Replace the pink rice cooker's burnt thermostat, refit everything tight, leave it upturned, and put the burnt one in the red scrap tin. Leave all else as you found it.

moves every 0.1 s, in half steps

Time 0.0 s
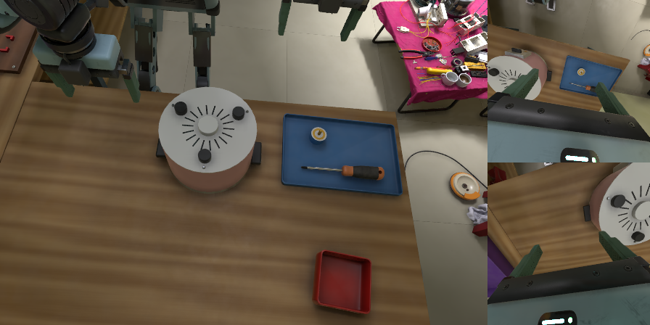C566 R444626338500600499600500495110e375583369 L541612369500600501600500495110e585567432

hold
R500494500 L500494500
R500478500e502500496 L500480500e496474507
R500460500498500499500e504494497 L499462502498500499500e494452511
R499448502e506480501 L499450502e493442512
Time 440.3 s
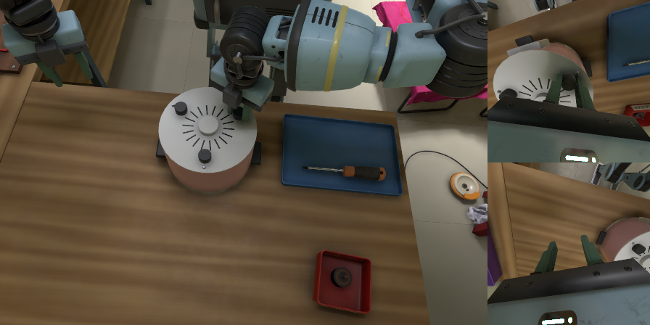C566 R425632352500600500593500538046e374585408 L508648346500600500586500449025e582578331

L500496500
hold
hold
L500500500
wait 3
L500500500500500500521
hold
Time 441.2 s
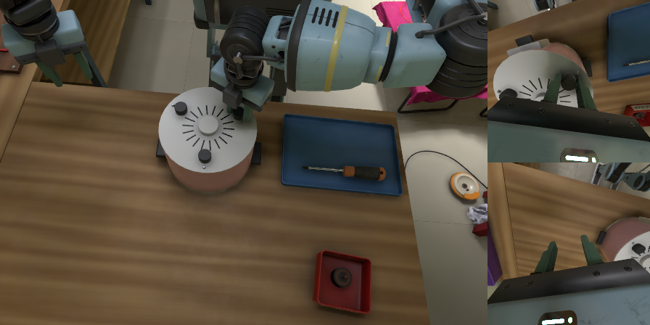C566 R425632352500600500593500538046e374585408 L508648346500600500586500449036e582578331

hold
hold
L500494500
L500478502
L504462502
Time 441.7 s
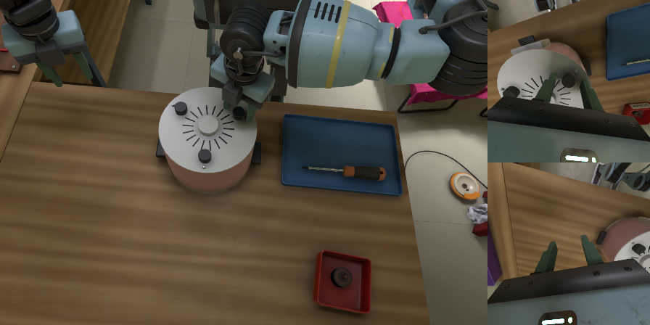C566 R425632352500600500593500538046e374585408 L508645346500600500586500449046e583577331

L512454501
L528458500
L556472501
L580484499
L598488498e597488520
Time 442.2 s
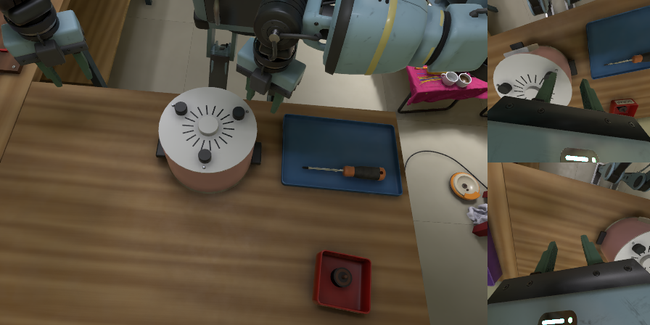C566 R425632352500600500593500538046e374585408 L522636346500600500586500449046e595572333

L606488500
L610488501
L608488501
L604490500
L592490500e590498559
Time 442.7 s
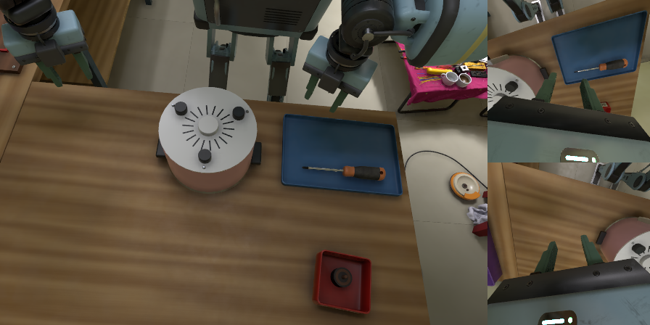C566 R426632352500600500593500538046e374585408 L552633346500600500586500449046e627572345

L564492500e559498545
L538496500
hold
L502500500
hold
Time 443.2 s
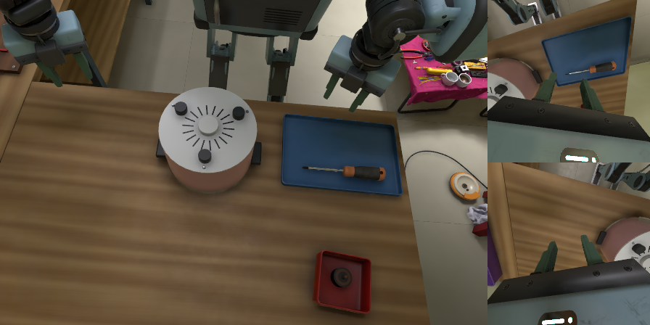C566 R425632352500600500593500538046e374585408 L559632346500600500586500449046e636572352

L500500500
hold
hold
hold
hold
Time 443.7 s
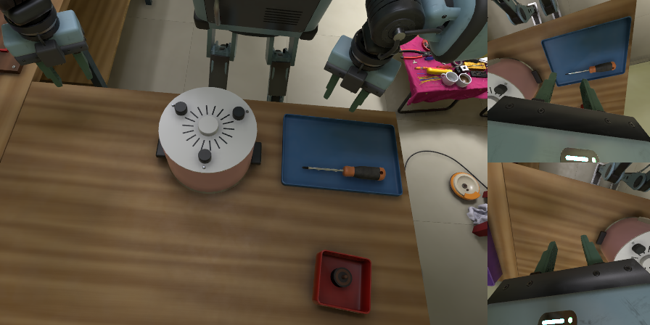C566 R425632352500600500593500538046e374585408 L559632346500600500586500449046e636572352

hold
hold
hold
hold
hold
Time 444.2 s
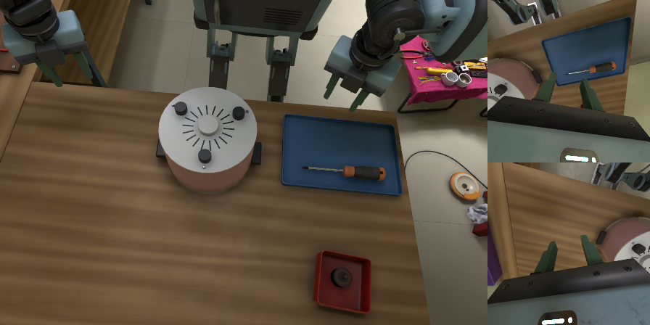C566 R425632352500600500593500538046e374585408 L559632346500600500586500449046e636572352

done
